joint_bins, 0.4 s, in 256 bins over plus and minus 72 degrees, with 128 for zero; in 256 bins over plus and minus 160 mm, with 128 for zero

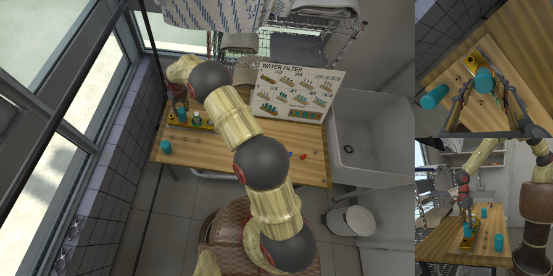R joints -31 50 25 59 0 45 164, 658 375 147, 0 0 -100, 73 -69 0, 52. Torso joints 400. Base. Camera 43 201 1069, 44 2 -90, 5 -100 0

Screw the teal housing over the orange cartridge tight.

128 128 128 128 128 128 132 129 128 128 128 128
